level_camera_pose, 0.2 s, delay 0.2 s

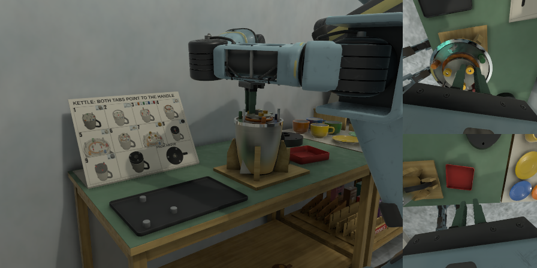R 468 98 1238, 1 100 -1, 71 0 71, 16. L 165 169 1061, 1 100 -1, -23 1 97, 21. Base. Camera 395, 0 23 97, 100 0 0
R617525559501600499571500571016 L541542515501600499477501597021 B500500500

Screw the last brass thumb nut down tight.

L541542515501600499518501598012
